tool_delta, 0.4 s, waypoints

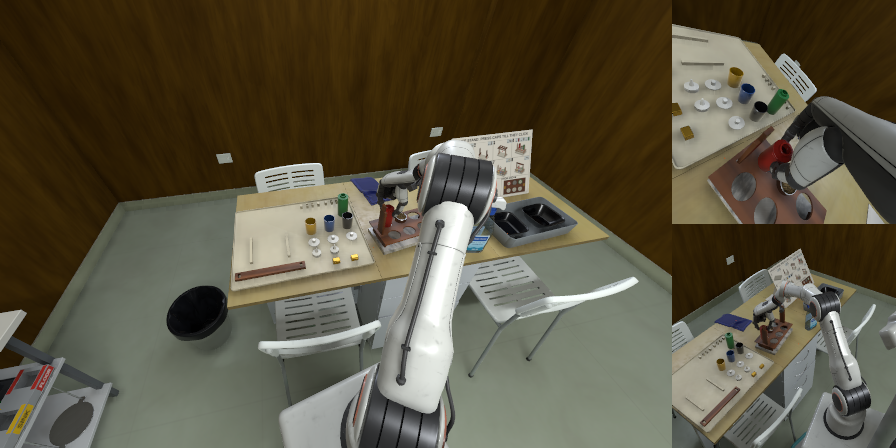R 203 656 773, -4 100 -2, -67 -1 75, 23, tips 21 37 176, 21 97 178, 9 64 89, -14 61 80, -31 59 73. Base. Head -24 43. Camera 794, 0 69 72, 100 0 0

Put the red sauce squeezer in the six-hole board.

R499499521500499500485t501514497i502485497m500500500r500500500l501500501 B500500500 E500500
